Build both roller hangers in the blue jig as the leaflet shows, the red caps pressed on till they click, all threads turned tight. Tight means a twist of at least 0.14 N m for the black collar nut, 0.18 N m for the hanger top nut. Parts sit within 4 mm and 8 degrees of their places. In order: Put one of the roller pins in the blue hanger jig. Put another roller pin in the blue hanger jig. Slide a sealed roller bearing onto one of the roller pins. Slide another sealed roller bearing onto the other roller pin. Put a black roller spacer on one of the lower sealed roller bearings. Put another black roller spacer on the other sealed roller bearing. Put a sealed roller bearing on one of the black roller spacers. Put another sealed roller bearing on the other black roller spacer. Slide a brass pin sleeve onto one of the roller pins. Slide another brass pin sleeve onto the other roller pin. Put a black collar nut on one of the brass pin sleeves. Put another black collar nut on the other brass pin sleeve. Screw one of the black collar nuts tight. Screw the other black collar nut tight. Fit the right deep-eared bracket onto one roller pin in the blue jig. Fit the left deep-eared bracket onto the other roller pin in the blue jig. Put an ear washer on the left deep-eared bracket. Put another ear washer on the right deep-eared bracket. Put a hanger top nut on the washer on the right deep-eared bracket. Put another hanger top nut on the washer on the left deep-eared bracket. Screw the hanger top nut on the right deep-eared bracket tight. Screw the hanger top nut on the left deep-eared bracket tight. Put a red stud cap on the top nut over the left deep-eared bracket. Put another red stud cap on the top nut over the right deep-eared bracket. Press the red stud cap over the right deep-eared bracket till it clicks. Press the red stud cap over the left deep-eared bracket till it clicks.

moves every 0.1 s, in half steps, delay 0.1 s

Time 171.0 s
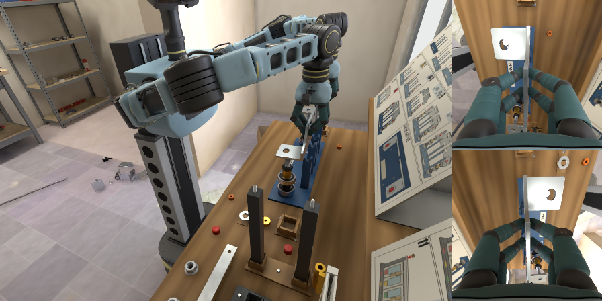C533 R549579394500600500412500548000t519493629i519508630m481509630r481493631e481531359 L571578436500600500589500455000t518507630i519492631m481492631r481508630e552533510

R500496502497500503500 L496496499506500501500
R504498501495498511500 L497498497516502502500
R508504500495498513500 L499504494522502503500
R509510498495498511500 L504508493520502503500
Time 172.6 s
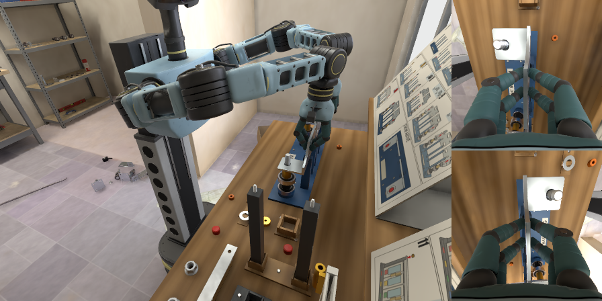C533 R551591393493600498412495547000t519493630i519508630m481509630r481493631e485536362 L572590435498599512589507455000t518507630i519492631m481492631r481508630e553537503

R498500501500500500500t500512494i500479488m500478488r500522487 L498502501t500488494i500522487m500522487r500479488
R498502501t500500499i500500499m500499500r500499500 L498504501t500500499i500501500m500500501r500500501
Rt500498500i500502500m500502500r500498500 Lt500502500i500498500m500498500r500502500
Rt500496500i500504500m500504500r500496500 Lt500504500i500496500m500496500r500504500
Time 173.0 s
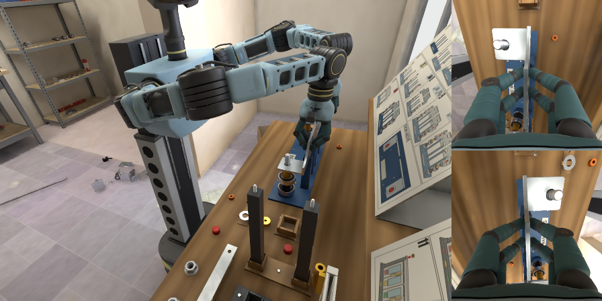C533 R551591393493600498412495547002t519491630i519510631m481510631r481492631e485536362 L572590435498599512589507455002t518509630i519491631m481491631r481509631e553537503

Rt500490500i500510500m500510499r500488499 Lt500510500i500488499m500489499r500510499
R498496500t500478500i500521500m500522499r500477499 L498498500t500523500i500478499m500478499r500522499
R496474501t500483501i500517500m500517500r500482500 L496478499t500517501i500482500m500482500r500518500
R492450500500498500500i500511500 L494456501500502500500i500489500m500489500r500511501
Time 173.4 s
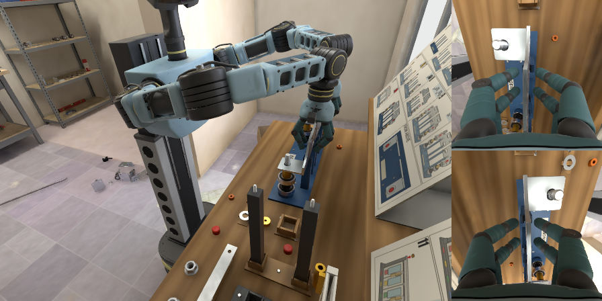C533 R551591393493600498412495547022t519480630i519519631m481520631r481481631e486537362 L572591435498599512589508455024t518520630i519480631m481481631r481519631e553537502

R473428492500488498500m500503500 L480434497498518500500
R447420482502470499500 L461424491496538499500i500499500
R406434464503440497500 L432436484492568500500
R368456449505412497500 L409456477489592502500
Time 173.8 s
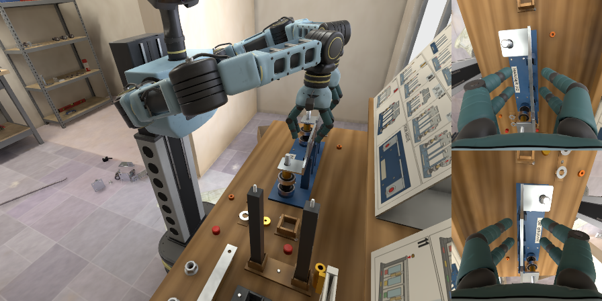C533 R547580392494600498408495538043t519470631i519530631m481530631r481470631e482533360 L569581434499599511582507444044t518530631i519470631m481470631r481530631e552534502

R346480440505388497500 L401478475489610504500e497492505
R340498438507374497500 L401494475490618506500
R347522442505366497500 L407510476492622506500
R356550446504364499500e362554431 L414526480494622507500
